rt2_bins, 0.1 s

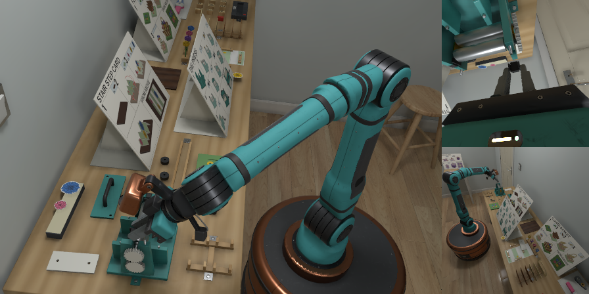R 739 145 985, 62 -27 -74, 39 92 -1, 22. Camera 801 752 1783, -28 -69 -66, -95 30 9

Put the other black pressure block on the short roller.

0 128 128 127 128 128 128 254
